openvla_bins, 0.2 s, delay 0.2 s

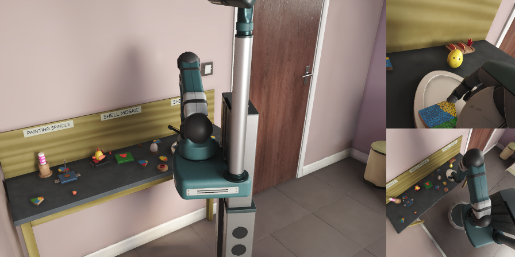R -80 98 1856, -41 74 54, 40 -39 83, 29, tips 16 16 125, 15 76 125, 6 45 64. Base. Camera 924, 0 -91 -42

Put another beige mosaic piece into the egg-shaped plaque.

130 133 132 128 128 128 36 128 128 128 128 128 128 128 128 128 128 128 128
